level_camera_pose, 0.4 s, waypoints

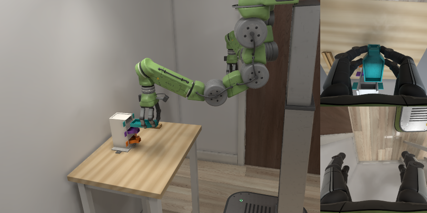R 436 576 1903, 0 100 0, -38 0 -92, 126, tips 18 -74 147, 18 74 147, -18 74 147, -18 -74 147. L -87 555 1205, -1 100 -1, -37 -1 -93, 21, tips 18 19 144, 18 -18 144, -18 -32 146, -18 33 146. Camera 1502, -3 37 93, 100 9 0
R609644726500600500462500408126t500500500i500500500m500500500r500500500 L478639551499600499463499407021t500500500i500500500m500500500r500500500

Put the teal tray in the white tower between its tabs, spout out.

L478638556500600500462500408006t500467481i500544470m500557465r500443466
